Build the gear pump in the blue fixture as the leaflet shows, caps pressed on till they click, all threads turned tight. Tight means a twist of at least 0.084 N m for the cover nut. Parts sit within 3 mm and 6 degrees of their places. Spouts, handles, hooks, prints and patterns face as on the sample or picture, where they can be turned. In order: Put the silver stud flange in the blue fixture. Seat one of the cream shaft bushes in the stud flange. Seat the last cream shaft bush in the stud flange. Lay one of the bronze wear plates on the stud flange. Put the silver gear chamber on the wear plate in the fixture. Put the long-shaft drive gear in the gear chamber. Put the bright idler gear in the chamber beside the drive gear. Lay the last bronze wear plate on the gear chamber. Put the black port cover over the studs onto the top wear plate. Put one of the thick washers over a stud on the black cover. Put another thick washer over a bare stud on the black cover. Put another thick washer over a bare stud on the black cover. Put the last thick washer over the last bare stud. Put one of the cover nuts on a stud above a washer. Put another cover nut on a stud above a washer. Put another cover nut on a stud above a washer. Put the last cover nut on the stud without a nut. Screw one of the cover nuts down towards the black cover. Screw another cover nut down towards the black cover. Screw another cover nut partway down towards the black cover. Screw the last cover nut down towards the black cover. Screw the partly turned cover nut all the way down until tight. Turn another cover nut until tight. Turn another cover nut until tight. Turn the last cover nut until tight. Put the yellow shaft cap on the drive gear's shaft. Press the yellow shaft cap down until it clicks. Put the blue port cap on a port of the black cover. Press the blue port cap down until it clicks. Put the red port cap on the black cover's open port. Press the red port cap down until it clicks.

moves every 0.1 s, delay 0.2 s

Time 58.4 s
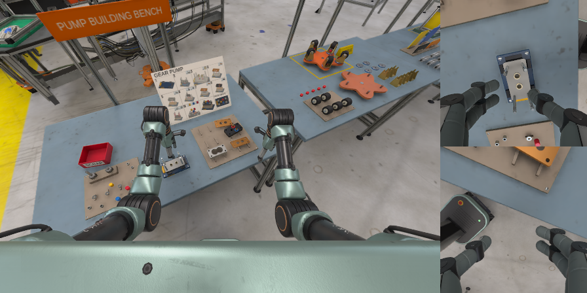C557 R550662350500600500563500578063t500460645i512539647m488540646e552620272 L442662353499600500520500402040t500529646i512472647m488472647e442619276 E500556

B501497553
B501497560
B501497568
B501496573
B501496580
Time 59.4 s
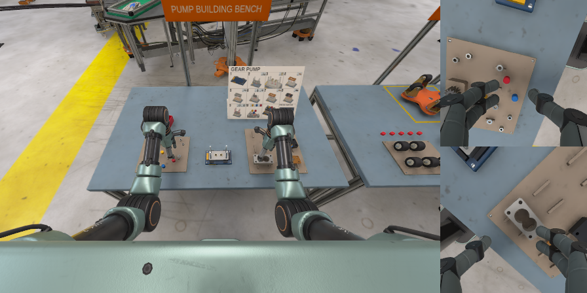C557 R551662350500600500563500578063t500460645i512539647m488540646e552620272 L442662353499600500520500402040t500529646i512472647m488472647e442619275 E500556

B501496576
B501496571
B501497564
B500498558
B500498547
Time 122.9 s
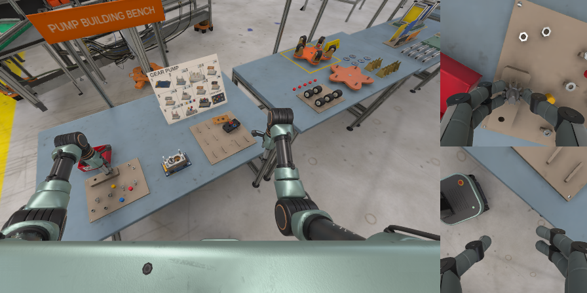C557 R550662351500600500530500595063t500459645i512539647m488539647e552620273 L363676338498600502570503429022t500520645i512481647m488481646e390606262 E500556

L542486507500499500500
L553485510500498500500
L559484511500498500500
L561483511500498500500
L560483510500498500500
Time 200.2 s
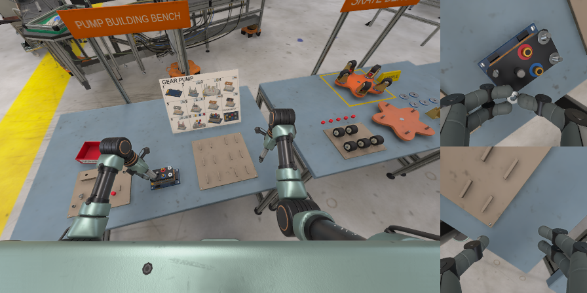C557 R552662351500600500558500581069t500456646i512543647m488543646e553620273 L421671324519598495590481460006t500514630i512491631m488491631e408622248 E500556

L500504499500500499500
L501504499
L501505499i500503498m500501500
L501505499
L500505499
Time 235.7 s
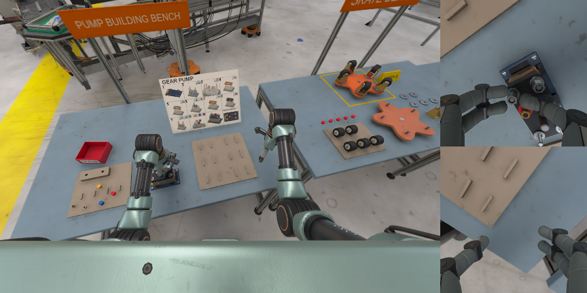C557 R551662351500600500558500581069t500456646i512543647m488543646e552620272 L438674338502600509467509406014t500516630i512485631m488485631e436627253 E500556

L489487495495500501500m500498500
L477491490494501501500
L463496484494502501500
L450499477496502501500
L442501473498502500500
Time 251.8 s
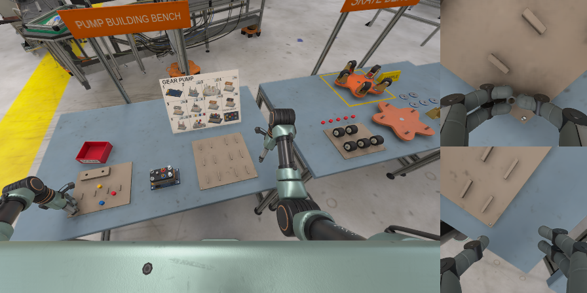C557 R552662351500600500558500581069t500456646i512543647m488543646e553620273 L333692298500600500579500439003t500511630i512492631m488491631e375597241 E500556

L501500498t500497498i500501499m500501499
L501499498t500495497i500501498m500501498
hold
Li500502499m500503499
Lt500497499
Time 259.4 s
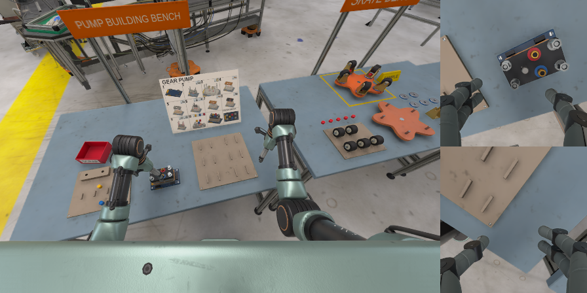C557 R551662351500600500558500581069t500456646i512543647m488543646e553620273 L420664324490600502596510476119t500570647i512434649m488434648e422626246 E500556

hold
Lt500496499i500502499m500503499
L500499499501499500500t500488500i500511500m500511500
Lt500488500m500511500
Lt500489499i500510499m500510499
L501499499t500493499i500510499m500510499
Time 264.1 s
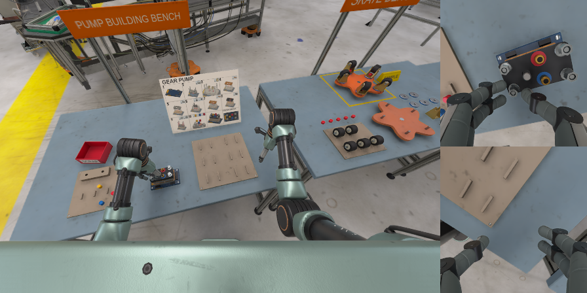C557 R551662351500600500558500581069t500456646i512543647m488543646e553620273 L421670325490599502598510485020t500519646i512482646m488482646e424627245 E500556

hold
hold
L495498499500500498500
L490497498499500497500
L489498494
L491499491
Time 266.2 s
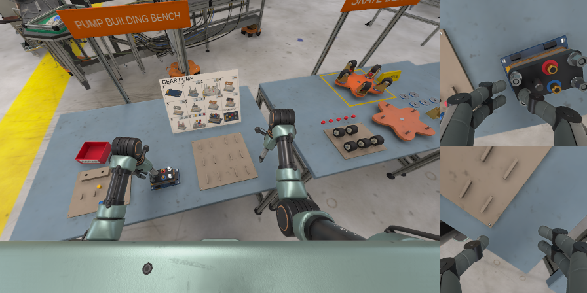C557 R551662351500600500558500581069t500456646i512543647m488543646e552620272 L417670324493600501599507485019t500519645i512482646m488482646e418625245 E500556

L488501494
L488501500t500501501
L489501505t500499500
L495500509t500498499
L500499510t500498499
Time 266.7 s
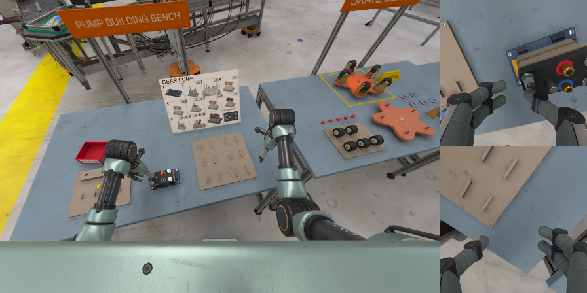C557 R552662351500600500558500581069t500456646i512543647m488543646e553620272 L413670325493600501599507485023t500522646i512482646m488482646e413624244 E500556

L507499508500501500500
L511499505t500502501
L513500500
L512500495
L510500490t500505502
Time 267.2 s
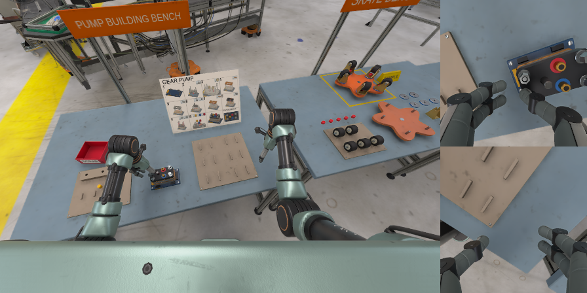C557 R552662351500600500558500581069t500456646i512543647m488543646e553620272 L416670328493600501599507484016t500516644i512482646m488482646e417625249 E500556

L506500486t500506502
L501500483t500506502
L496500484
L491501488
L488501494
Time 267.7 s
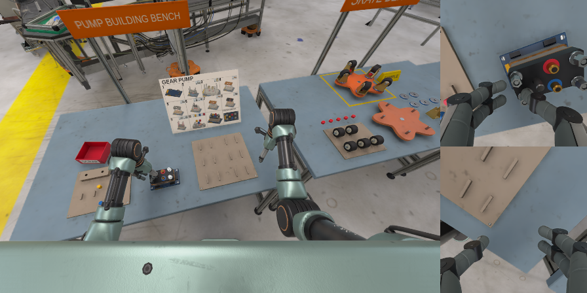C557 R551662351500600500558500581069t500456646i512543647m488543646e552620272 L417670323493600502599507484022t500521646i512482646m488482646e417625244 E500556

L488501501
L489501505t500497499
L493502508t500494498
L497502509t500493498
L504501508t500495498
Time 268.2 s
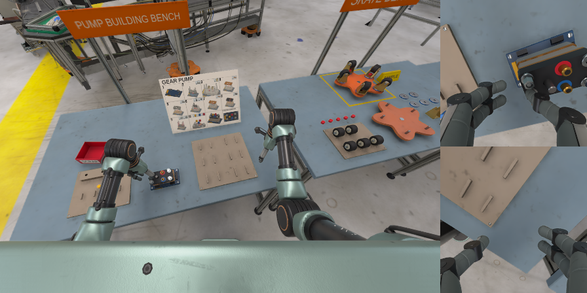C557 R551662351500600500558500581069t500456646i512543647m488543646e552620272 L413670326493600501599507485021t500520646i512482646m488482646e413624246 E500556

L509500505t500499500
L513499500
L513499495t500503501
L510499490t500505502
L507500486t500507502
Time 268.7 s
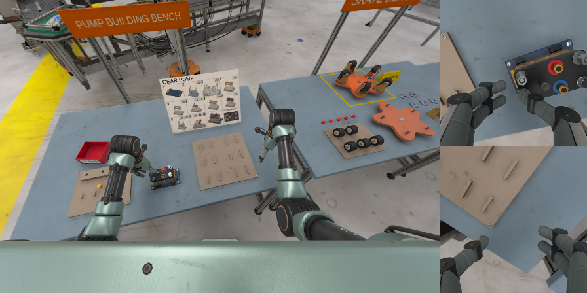C557 R552662351500600500558500581069t500456646i512543647m488543646e553620272 L417670328493600501599507484015t500514644i512482646m488482646e418625248 E500556

L508501488500500502500
L511502493500500503500t500506502
L509501497t500505502
L504500498500500501500t500502501
Lt500499499
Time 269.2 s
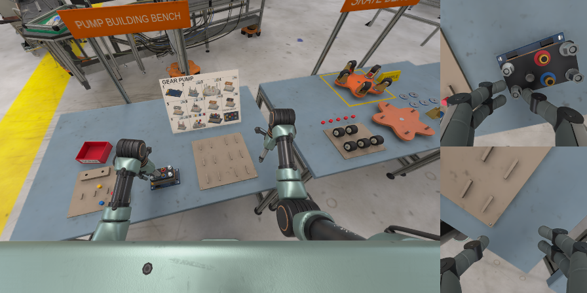C557 R551662351500600500558500581069t500456646i512543647m488543646e552620273 L421671325490600502598510484023t500522646i512482646m488482646e424627246 E500556

Lt500497499
L499499499
L495498500500500499500
L491496499500500497500
L489496495
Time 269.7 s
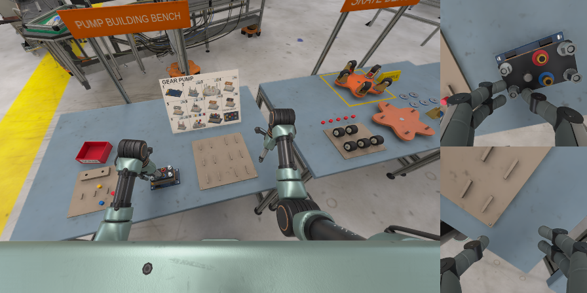C557 R551662351500600500558500581069t500456646i512543647m488543646e553620273 L420671325491600501598509484020t500519646i512482646m488482646e423626245 E500556

L490498491
L489499492
L488499496t500496498
L488499502t500495498
L490499508t500494498
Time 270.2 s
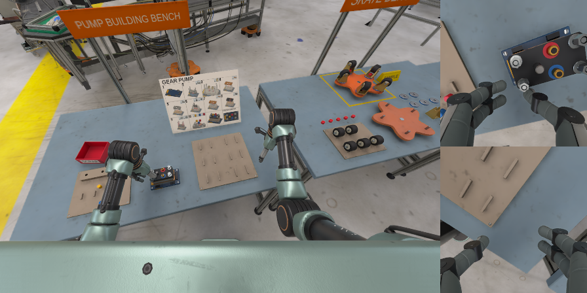C557 R551662351500600500558500581069t500456646i512543647m488543646e552620273 L415670322493600501599507484023t500522646i512482646m488482646e414625243 E500556

L496499513
L501499515t500498500
L507499511
L511499506t500501501
L512499500t500503501
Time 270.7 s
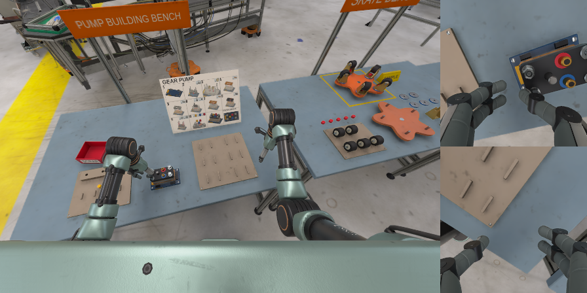C557 R552662351500600500558500581069t500456646i512543647m488543646e553620272 L414670328493600501599507484016t500515644i512482646m488482646e415624248 E500556

L511499495
L508499490t500504501
L506500486t500505501
L501500485
L496500485t500505501
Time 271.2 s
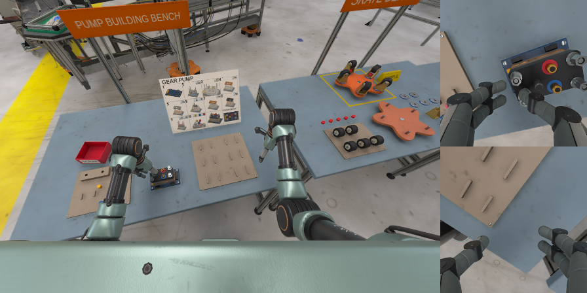C557 R552662351500600500558500581069t500456646i512543647m488543646e553620272 L418670326493600502599507485017t500517645i512482646m488482646e419625246 E500556

L491500489t500504501
L488501493t500503501
L487501500t500501501
L489501505
L493501509t500497500
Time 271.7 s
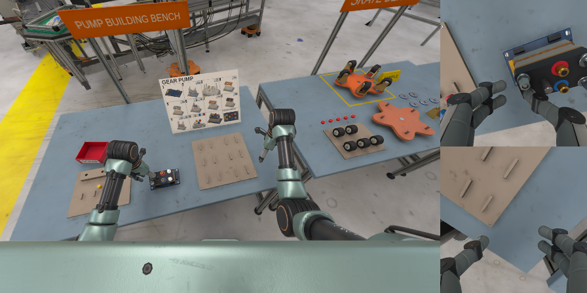C557 R551662351500600500558500581069t500456646i512543647m488543646e552620273 L414670323493600502599507485025t500524646i512482646m488482646e414624244 E500556

L500500510t500498500
L506499508
L511499505
L513499501
L513500496
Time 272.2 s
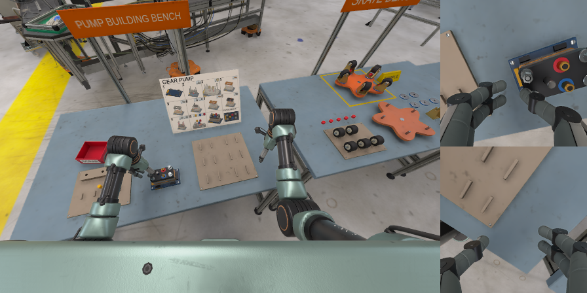C557 R552662351500600500558500581069t500456646i512543647m488543646e553620272 L414670328493600501599507485018t500517645i512482646m488482646e416624248 E500556

L509500490t500504501
L505500486
L500500484t500504501
L495500484
L490500488
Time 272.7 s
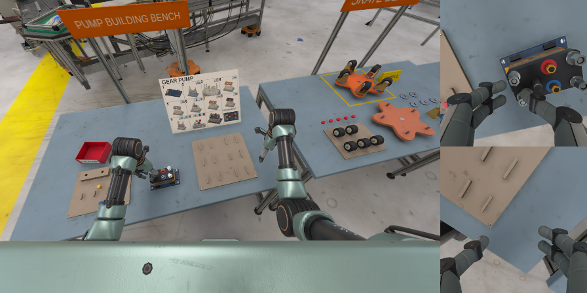C557 R551662351500600500558500581069t500456646i512543647m488543646e552620272 L418670325493600502599507485020t500520646i512482646m488482646e419625245 E500556

L487501493
L487501501
L488501505t500497499
L492502509t500494498
L498502510
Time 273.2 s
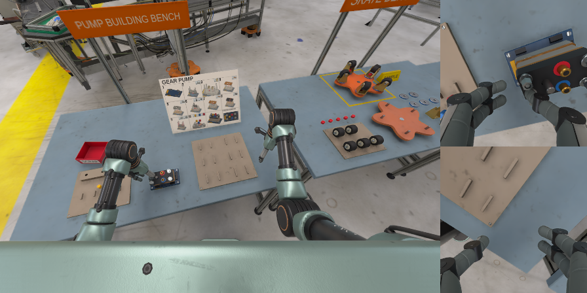C557 R551662351500600500558500581069t500456646i512543647m488543646e552620273 L413670325493600502599507485024t500524647i512482646m488482646e413624245 E500556

L505500508t500498499
L511499505t500501501
L513499501t500502501
L512499496t500503502
L509500490t500505502
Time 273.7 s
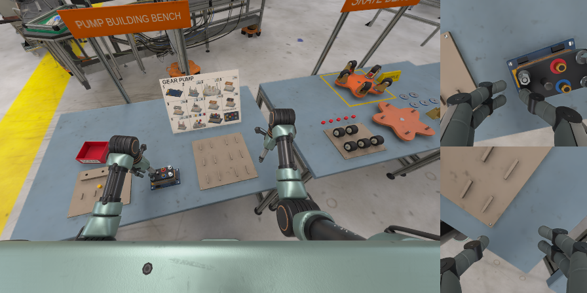C557 R552662351500600500558500581069t500456646i512543647m488543646e553620272 L416670329493600502599507485016t500515644i512482646m488482646e418625249 E500556

L507500487t500505502
L508501489500500502500t500505501
L510501493500500503500t500505501
L508501496
Lt500500501
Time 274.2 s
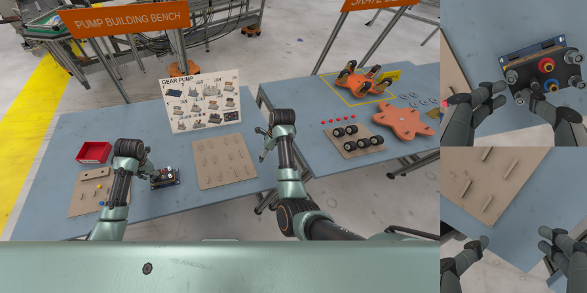C557 R552662351500600500558500581069t500456646i512543647m488543646e553620273 L421671325491600502598509485022t500521646i512482646m488482646e423626246 E500556

Lt500498500
hold
hold
hold
L494497499500500499500
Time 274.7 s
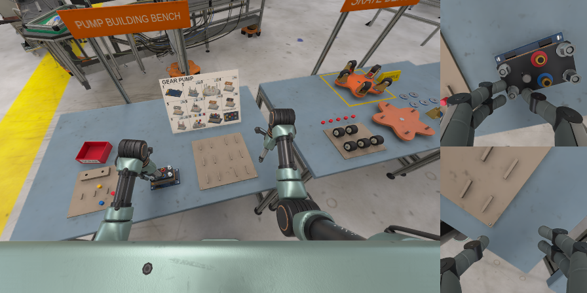C557 R552662351500600500558500581069t500456646i512543647m488543646e553620273 L421671325490600502598510485020t500520646i512482646m488482646e424627245 E500556

L488495499500500498500
L488496496500500498500
L490498492t500498499
L489499492t500495498
L488499496500500500500t500494498
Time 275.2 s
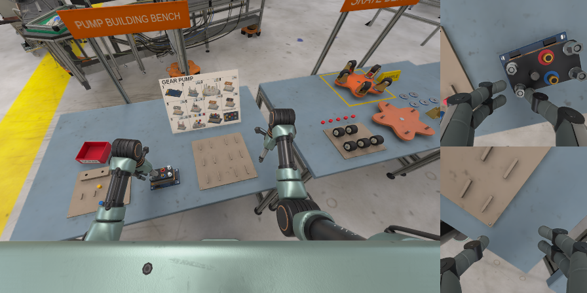C557 R551662351500600500558500581069t500456646i512543647m488543646e552620272 L417670324493600501599507484024t500524647i512482646m488482646e417625244 E500556

L489499503t500493497
L490499508t500492497
L495499512t500493498
L501499514
L507500510t500500501
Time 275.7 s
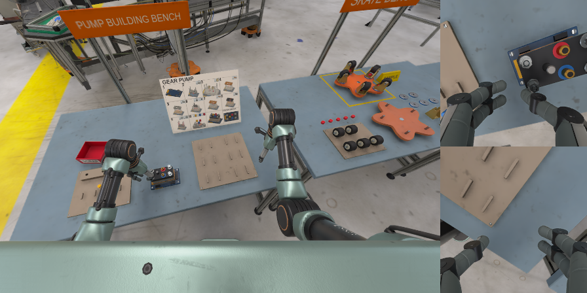C557 R552662351500600500558500581069t500456646i512543647m488543646e553620273 L413670326493600501599507484017t500516644i512482646m488482646e413624246 E500556

L510498506t500503501
L510499499
L510499495t500505501
L508500491t500505502
L505500487
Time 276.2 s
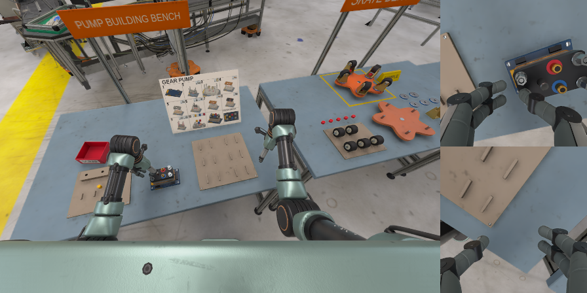C557 R552662351500600500558500581069t500456646i512543647m488543646e553620272 L417670328493600502599507485016t500515644i512482646m488482646e418625248 E500556

L501500485t500507502
L497500486t500507502
L493501490
L490501494t500505502
L489501500t500502501
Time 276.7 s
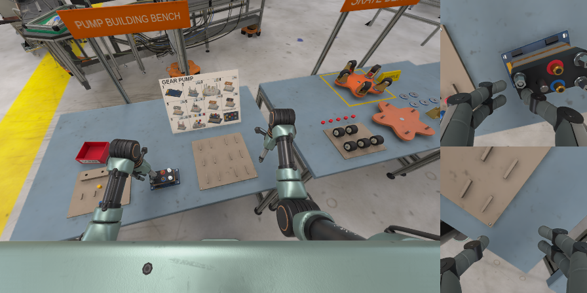C557 R551662351500600500558500581069t500456646i512543647m488543646e552620273 L415670323493600502599507485023t500522646i512482646m488482646e416625244 E500556

L490501504
L495502508t500498500
L499502509t500497499
L505500507t500498499
L509499504t500499500
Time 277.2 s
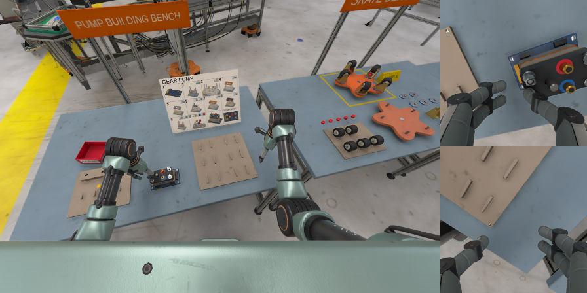C557 R552662351500600500558500581069t500456646i512543647m488543646e553620272 L413670327493600501599507485021t500520646i512482646m488482646e414624247 E500556

L511499499
L511499495t500502501
L509500490t500504501
L507500488
L509501489500500502500t500505501
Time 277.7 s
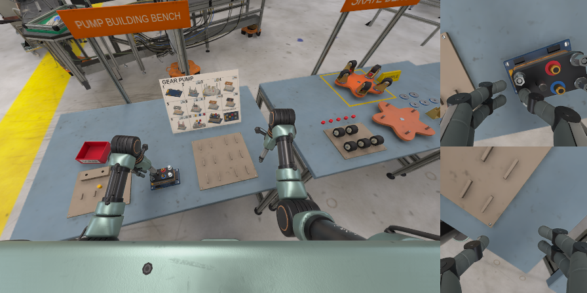C557 R551662351500600500558500581069t500456646i512543647m488543646e553620272 L417670327493600502599507485017t500517645i512482646m488482646e418625247 E500556

L512502493500500503500t500505501
L510501496
hold
Lt500499500
Lt500498499
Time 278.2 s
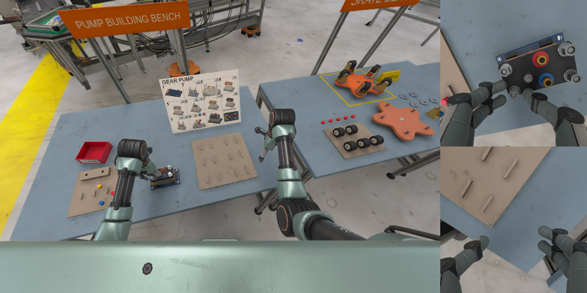C557 R551662351500600500558500581069t500456646i512543647m488543646e552620273 L420671325490600502598510485022t500522646i512482646m488482646e424627246 E500556

hold
Lt500498500
L497498499t500499500
L491497499500500498500
L488497498500500497500
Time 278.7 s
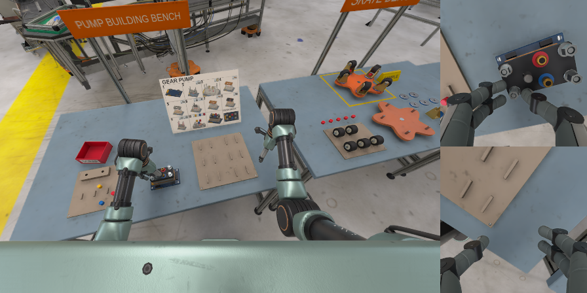C557 R551662351500600500558500581069t500456646i512543647m488543646e552620273 L420671325490600501598510485020t500519645i512482646m488482646e423627246 E500556

L489498494
L490499492
L490500494t500494499
L489500500t500493498
L489500505t500491498
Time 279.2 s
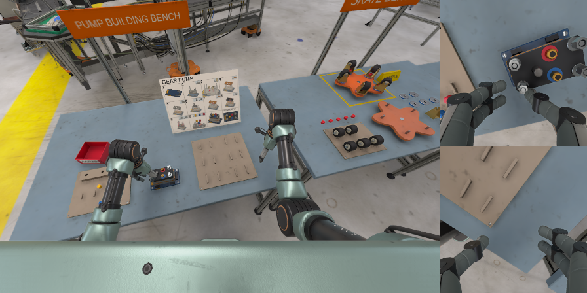C557 R551662351500600500558500581069t500456646i512543647m488543646e552620273 L415670323493600501599507484025t500525647i512482646m488482646e415625244 E500556

L492499510
L497499512t500491498
L503499512
L508499508t500501500
L510499503t500504501
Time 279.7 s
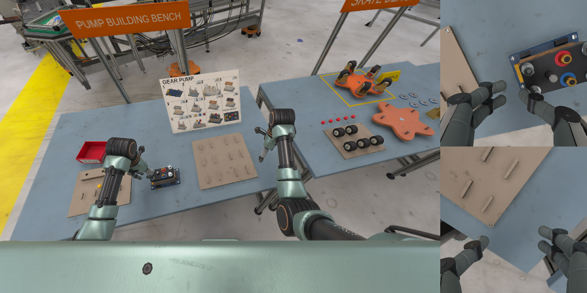C557 R552662351500600500558500581069t500456646i512543647m488543646e553620273 L414671327493600501599507484015t500514644i512482646m488482646e415624247 E500556

L510499498
L508499493t500505501
L506500489t500506502
L503500487t500507502
L499500486t500507502
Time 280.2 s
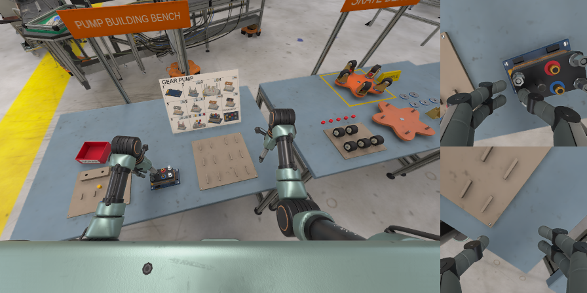C557 R552662351500600500558500581069t500456646i512543647m488543646e553620272 L417670327493600502599507485016t500515644i512482646m488482646e419625247 E500556

L495500488t500507502
L492501492
L491502497
L491501501
L492502505t500499500
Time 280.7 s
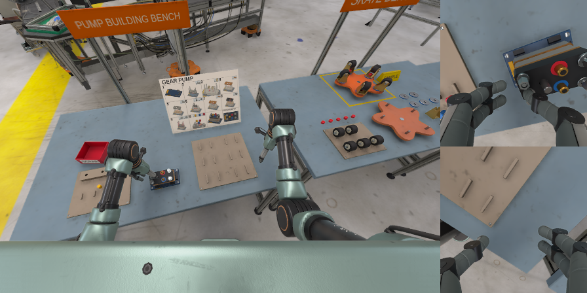C557 R551662351500600500558500581069t500456646i512543647m488543646e552620273 L415670324493600502599507485024t500523646i512482646m488482646e414624244 E500556

L496502507t500498500
L502501507t500498500
L507500505t500499500
L510499501
L511499497
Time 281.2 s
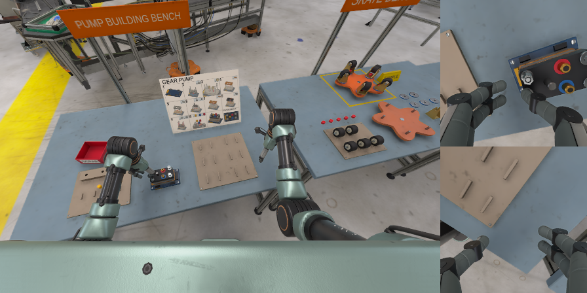C557 R552662351500600500558500581069t500456646i512543647m488543646e553620272 L414671328493600501599507485018t500518645i512482646m488482646e416624248 E500556

L510500493t500504501
L507500489
L508501488500500501500t500506501
L512501491500500502500
L512501495500501503500t500506501
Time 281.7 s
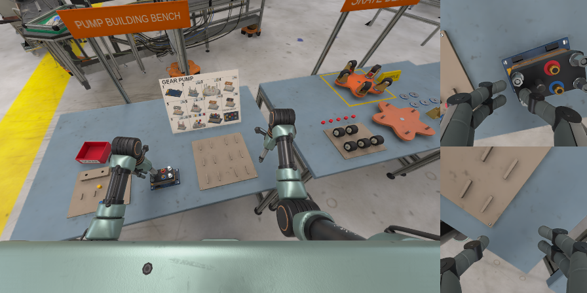C557 R552662351500600500558500581069t500456646i512543647m488543646e553620272 L418670326492600502599508485018t500518645i512482646m488482646e419625246 E500556

Lt500504501
L502500499500500501500t500499500
Lt500497500
hold
hold
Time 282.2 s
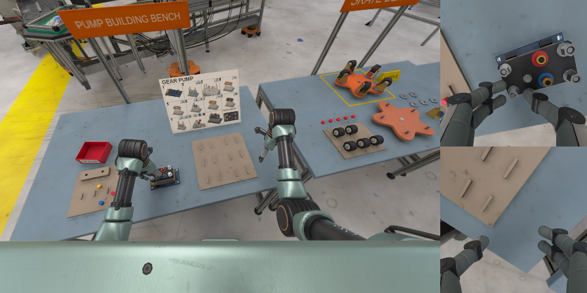C557 R551662351500600500558500581069t500456646i512543647m488543646e553620273 L421671325490599502598510485021t500520646i512482646m488482646e424627246 E500556

L494498499500500498500
L488497499500500497500
L487497496
L490498493500500499500
L491500492t500494498
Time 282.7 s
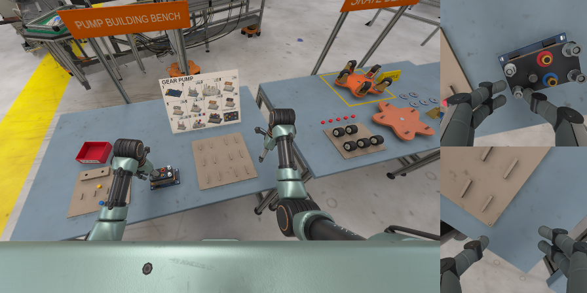C557 R551662351500600500558500581069t500456646i512543647m488543646e552620273 L417670325493600502599507485025t500524647i512482646m488482646e418625245 E500556

L490500496t500492497
L490499502t500491497
L491499507t500490497
L495499511t500491498
L500499512t500494498
